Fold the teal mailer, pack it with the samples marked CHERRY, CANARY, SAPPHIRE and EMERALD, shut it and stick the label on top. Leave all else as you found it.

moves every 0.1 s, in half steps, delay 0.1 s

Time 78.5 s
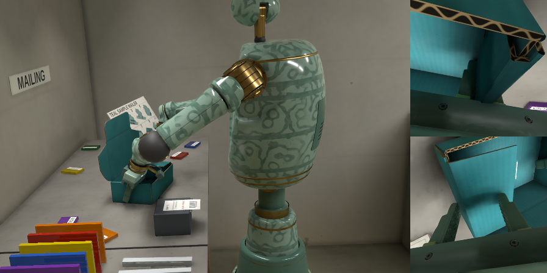C516 R441645665466590473481465408057e515589724 L419660617460591510475500403009e458590544

R487512503536508504500
R489512504536508504500
R489514504536508504500
R486522504526506506500
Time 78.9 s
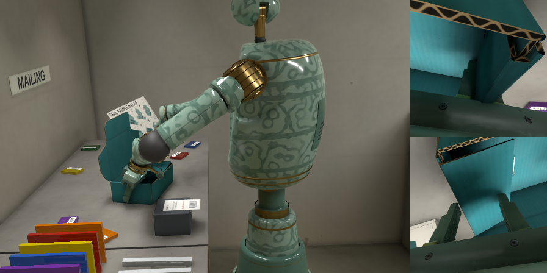C516 R440647666462593500477491403057e508588717 L419660617460591510475500403009e458590544

R485534508515502507485
R486544514507500504500
R486546517503500503462
R489542522
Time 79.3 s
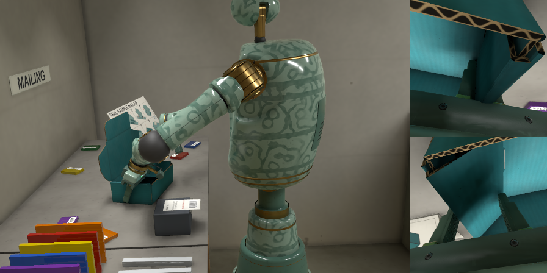C516 R438653667459591510475500403058e508591714 L419660617460591510475500403009e458590544

R494536526500500500460
R496522517
R497510513501502498460
R496502507500502500490
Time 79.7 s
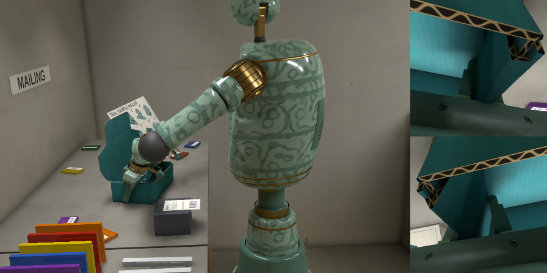C516 R437660671459591510475500403017e510593714 L419660617461591511475501403010e458590545

R496500499500500500494
R496502499501500498493
R497502497500500500494
R497500497500500500495
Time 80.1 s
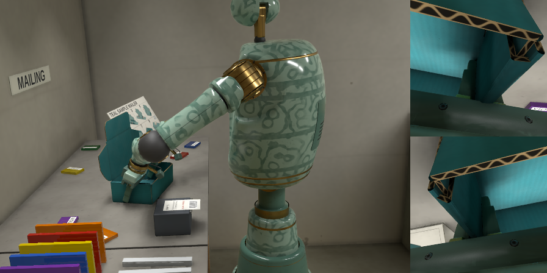C516 R437660672459591511475500403010e510593714 L419660617461591511475500403009e458590545

R495500496500500500495
hold
hold
R495512496500500500506
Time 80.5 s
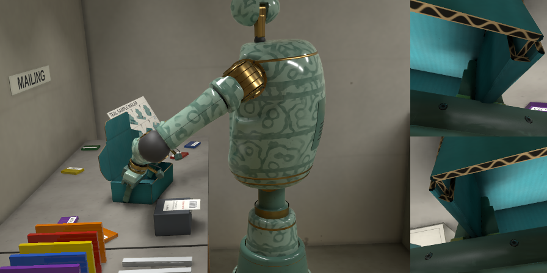C516 R437660672459591511475500403009e510593714 L419660617461591511475500403009e458590545

R495522496
R497532495
R497538495
R497538495
